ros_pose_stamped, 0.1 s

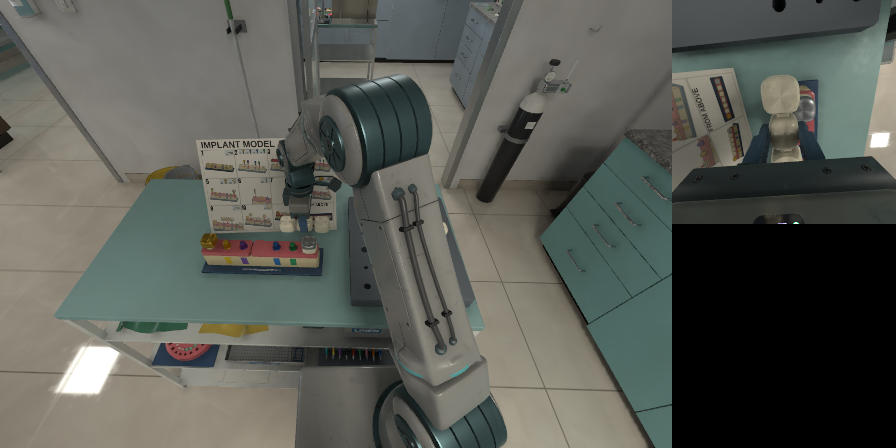R 529 228 152, -1 0 -100, -100 4 1, 36. Base. Camera 2 149 737, 66 -1 -75, -2 -100 0
pose: {position: {x: 0.5289, y: 0.2277, z: 0.1515}, orientation: {x: 0.694, y: -0.720, z: -0.003, w: 0.003}}
gripper: {position: 0.0357}
base: {forward: 0.0000, left: 0.0000, turn_left: 0.000}

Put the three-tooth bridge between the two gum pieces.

pose: {position: {x: 0.5180, y: 0.2851, z: 0.1513}, orientation: {x: 0.694, y: -0.720, z: -0.003, w: 0.002}}
gripper: {position: 0.0258}
base: {forward: 0.0000, left: 0.0001, turn_left: 0.000}
